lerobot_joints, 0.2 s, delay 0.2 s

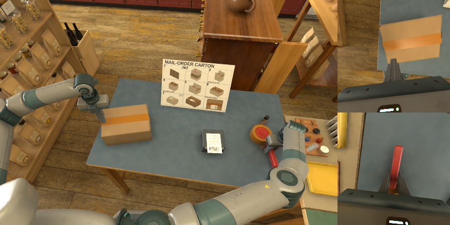R joints 75 75 -97 48 102 -69 150, 487 -834 16, 4 -1 -100, 0 100 -1, 22. L joints 89 23 -81 100 92 -99 -95, 581 56 202, -3 0 -100, 13 -99 0, 0. Torso joints 750. Base. Camera 59 -291 1029, 57 1 -82, 0 -100 -2
{"right_j1.pos": 75.2, "right_j2.pos": 75.2, "right_j3.pos": -96.7, "right_j4.pos": 47.8, "right_j5.pos": 102.5, "right_j6.pos": -69.3, "right_j7.pos": 150.5, "right_grip.pos": 17, "left_j1.pos": 88.8, "left_j2.pos": 22.9, "left_j3.pos": -80.9, "left_j4.pos": 99.9, "left_j5.pos": 92.1, "left_j6.pos": -98.7, "left_j7.pos": -95.3, "left_grip.pos": 0, "t1.pos": 750.4, "forward.pos": 0.0, "left.pos": 0.0, "turn_left.pos": 0.0}

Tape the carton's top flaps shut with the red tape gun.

{"right_j1.pos": 75.0, "right_j2.pos": 74.6, "right_j3.pos": -96.6, "right_j4.pos": 46.4, "right_j5.pos": 103.1, "right_j6.pos": -70.0, "right_j7.pos": 149.6, "right_grip.pos": 47, "left_j1.pos": 88.8, "left_j2.pos": 22.9, "left_j3.pos": -80.9, "left_j4.pos": 99.9, "left_j5.pos": 92.1, "left_j6.pos": -98.7, "left_j7.pos": -95.3, "left_grip.pos": 0, "t1.pos": 750.5, "forward.pos": 0.1, "left.pos": -0.1, "turn_left.pos": 0.0}
